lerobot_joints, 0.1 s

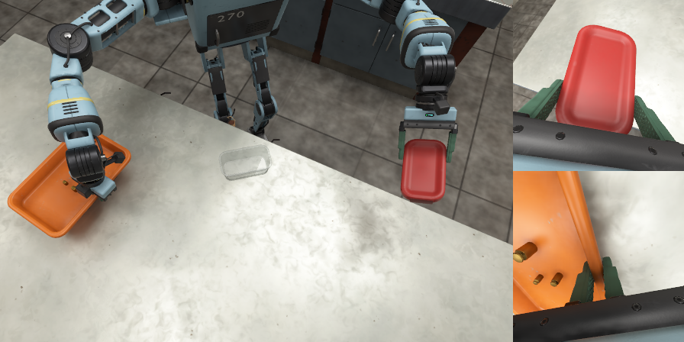R joints 125 58 -118 61 -88 80 53, 543 -595 80, -5 -22 -97, 76 62 -18, 14. L joints 116 29 -79 54 77 -55 -16, 792 252 259, 71 -19 -68, -53 -78 -33, 97. Torso joints 437. Camera 1036 -293 1018, -40 15 -90, 33 95 1
{"right_j1.pos": 124.6, "right_j2.pos": 58.1, "right_j3.pos": -118.5, "right_j4.pos": 61.3, "right_j5.pos": -88.3, "right_j6.pos": 79.7, "right_j7.pos": 52.6, "right_grip.pos": 13, "left_j1.pos": 116.1, "left_j2.pos": 29.4, "left_j3.pos": -79.3, "left_j4.pos": 53.9, "left_j5.pos": 77.0, "left_j6.pos": -54.8, "left_j7.pos": -15.9, "left_grip.pos": 88, "t1.pos": 437.0}

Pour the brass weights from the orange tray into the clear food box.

{"right_j1.pos": 130.2, "right_j2.pos": 58.8, "right_j3.pos": -120.8, "right_j4.pos": 69.8, "right_j5.pos": -88.4, "right_j6.pos": 81.5, "right_j7.pos": 55.0, "right_grip.pos": 0, "left_j1.pos": 116.3, "left_j2.pos": 29.5, "left_j3.pos": -79.3, "left_j4.pos": 54.1, "left_j5.pos": 77.0, "left_j6.pos": -54.9, "left_j7.pos": -15.7, "left_grip.pos": 79, "t1.pos": 436.4}
